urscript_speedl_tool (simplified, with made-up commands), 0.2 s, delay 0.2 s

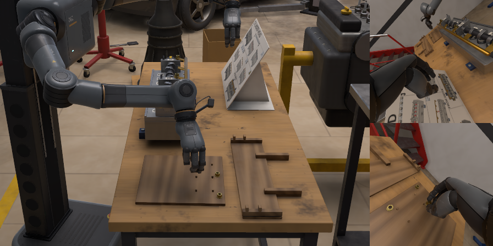R 32 782 1276, -1 100 4, 23 4 -97, 4, tips 17 39 122, 25 64 124, 6 55 123, -13 40 62. L 180 630 1997, 1 100 0, -3 0 100, 20, tips 17 -29 123, 25 -65 125, 6 -65 124, -13 -40 67. Base. Camera 865, 0 45 89, 100 0 0

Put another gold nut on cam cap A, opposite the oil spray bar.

right: speedl(in_tool([0.121, -0.228, -0.112, 0.24, -0.19, -1.22]), a=5)
right: rq_move(255)
right: set_thumb([0.004, 0.018, -0.007])
right: set_index([-0.005, -0.013, -0.007])
right: set_middle([0.000, -0.006, -0.002])
right: set_ring([0.000, 0.000, 0.000])
left: speedl(in_tool([0.000, 0.000, 0.000, 0.00, 0.00, 0.00]), a=5)
left: rq_move(201)
left: set_thumb([0.000, 0.000, 0.000])
left: set_index([0.000, 0.000, 0.000])
left: set_middle([0.000, 0.000, 0.000])
left: set_ring([0.000, 0.000, 0.000])
set_base([0.000, 0.000, 0.00])
